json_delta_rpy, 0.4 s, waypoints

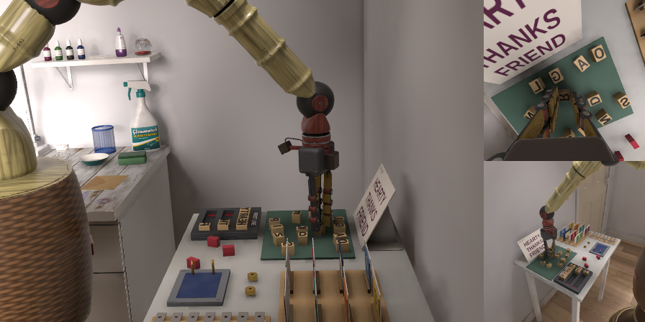R 707 -101 41, 0 0 -100, -74 -67 0, 26. Base. Camera 178 -1300 550, 27 92 -27, 95 -30 -6

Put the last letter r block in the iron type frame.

{"arm": {"position": {"x": -1.6, "y": 0.7, "z": 26.9}, "rotation": {"roll": 0.0, "pitch": 0.0, "yaw": 0.5}, "grip": 0.18}, "base": {"forward": 0.1, "left": 0.1, "turn_left": 0.0}}
